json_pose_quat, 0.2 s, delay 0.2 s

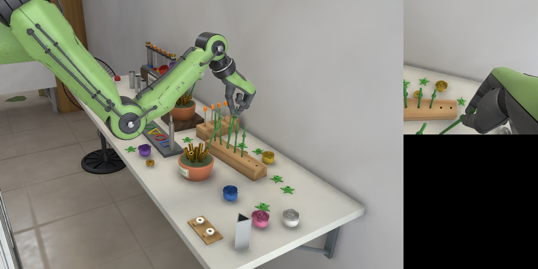R 593 -194 1088, -4 14 -99, 93 -35 -8, 0, tips 15 40 124, 16 55 125, 7 45 63, -10 43 56. Base. Camera 19 -977 1492, 45 77 -45, 87 -50 2
{"arm": {"position": [0.593, -0.194, 1.088], "rotation": [0.070, -0.820, -0.567, -0.026], "gripper": 0.000, "thumb": [0.015, 0.040, 0.124], "index": [0.016, 0.055, 0.125], "middle": [0.007, 0.045, 0.063], "ring": [-0.010, 0.043, 0.056]}, "base": [0.000, 0.000, 0.000]}

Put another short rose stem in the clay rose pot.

{"arm": {"position": [0.523, -0.179, 1.076], "rotation": [0.116, -0.864, -0.484, -0.073], "thumb": [0.017, 0.051, 0.120], "index": [0.018, 0.044, 0.121], "ring": [-0.010, 0.042, 0.056]}}
